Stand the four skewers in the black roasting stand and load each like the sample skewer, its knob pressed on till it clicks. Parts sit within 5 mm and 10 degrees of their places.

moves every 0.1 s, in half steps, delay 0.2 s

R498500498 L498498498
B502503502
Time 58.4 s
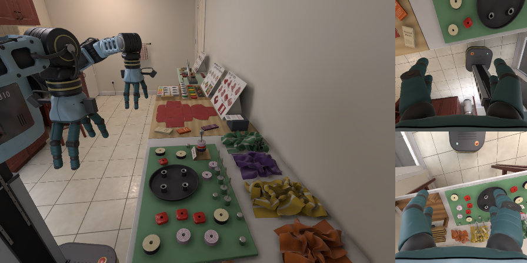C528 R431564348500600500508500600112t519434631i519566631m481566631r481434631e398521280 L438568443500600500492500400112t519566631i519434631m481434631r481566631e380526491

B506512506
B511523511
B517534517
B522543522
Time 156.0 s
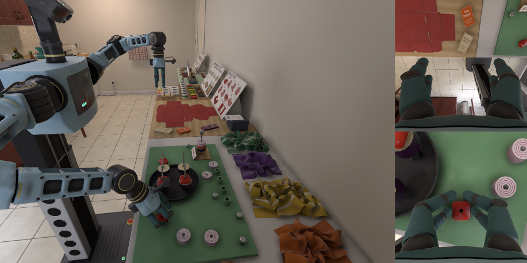C528 R475636357546587519538500407009t519485628i519510626m481525631r481475630e394551308 L450567520500600500512500401112t519566631i519434631m481434631r481566631e384525556

R498436500500502500500m500496500
R498400502500504500500r500505500
R496378512500506500500m500495499r500505499
R497368530500510500500r500506499
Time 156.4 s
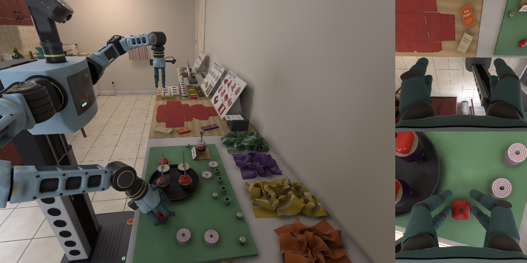C528 R475631357546587519537500407031t519477631i519523631m481527632r481473632e392551307 L450567520500600500512500401112t519566631i519434631m481434631r481566631e384525556

R493376556500514502500m500494498r500506498
R492392582500516500500r500506498
R490414606500516500500m500493498r500507498
R488436622500518500500
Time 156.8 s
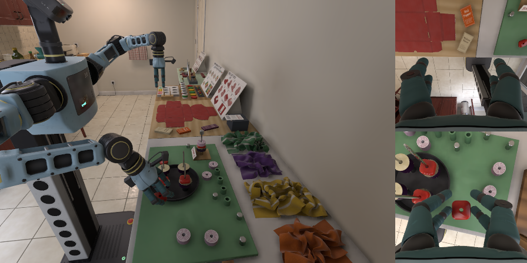C528 R474611361547587516533500405031t519476631i519524631m481527632r481474632e388550307 L450567520500600500512500401112t519566631i519434631m481434631r481566631e384525556

R486454634500518500500m500492498r500507498
R485470640500518500500r500508498e653462557
R483486638500516500500
R482498632500516500500m500491498
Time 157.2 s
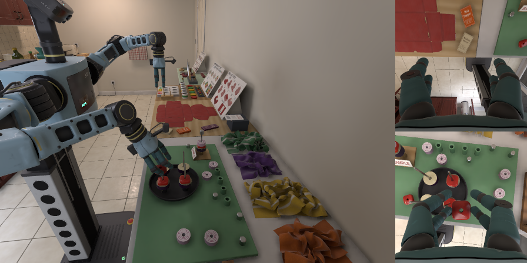C528 R473599380548587511523500403032t519476631i519524631m481526631r481474632e404547310 L450567520500600500512500401112t519566631i519434631m481434631r481566631e384525556

R482510610502512500500r500509498
R485518578502508500500
R489520544502504500500m500490498r500510498
hold
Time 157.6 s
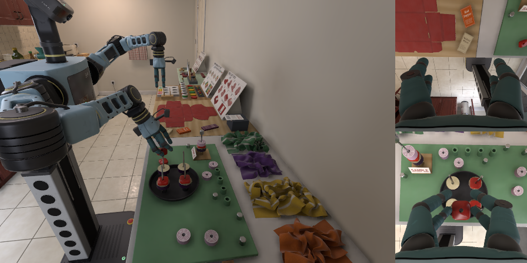C528 R471598402549587506513499401032t519476631i519524631m481526631r481474631e429541324 L450567520500600500512500401112t519566631i519434631m481434631r481566631e384525556

R496506504r500510497
Rm500489497r500511497
hold
hold
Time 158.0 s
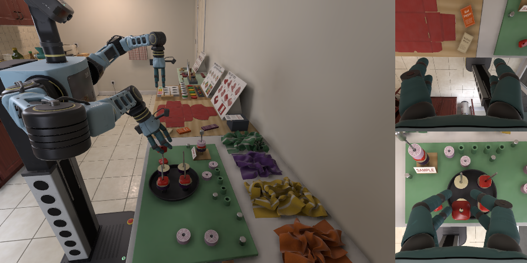C528 R470600407549587506511500401032t519476631i519524631m481526631r481474631e434542329 L450567520500600500512500401112t519566631i519434631m481434631r481566631e384525556

R498504500500500498500r500511497
R498510498m500488497
R498516498r500512497
R498522498
R498532498m500487497
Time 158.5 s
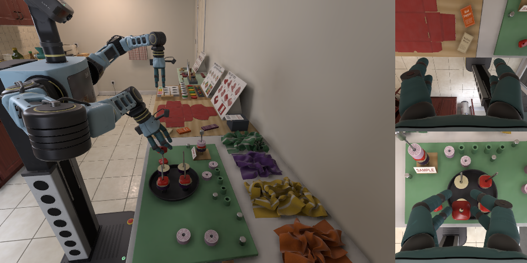C528 R470601407550587506511500401032t519476631i519524631m481526631r481474631e435542329 L450567520500600500512500401112t519566631i519434631m481434631r481566631e384525556

R498544498r500513497
R498556498
R498564498e510522508
R498570498m500486496
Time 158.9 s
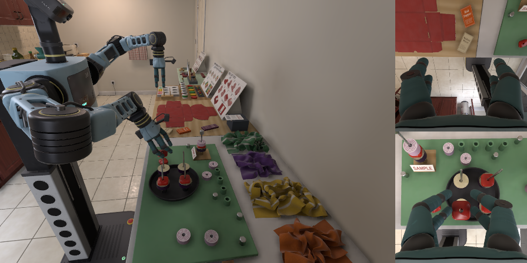C528 R470606407550587506512500401032t519476631i519524631m481526631r481474631e435545329 L450567520500600500512500401112t519566631i519434631m481434631r481566631e384525556

R496570500r500514496
R496556500
R496538498
Rm500485496
